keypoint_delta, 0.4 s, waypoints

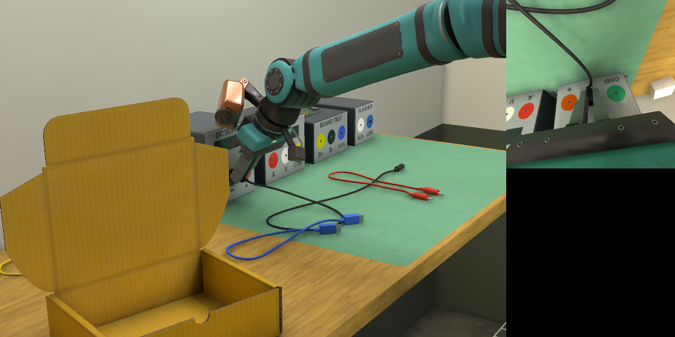R -35 432 1439, -45 83 33, -59 0 -81, 11. Base. Camera 1340, -1 28 96, 100 2 0

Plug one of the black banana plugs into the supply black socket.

R501499499510501515490501487 B499500500
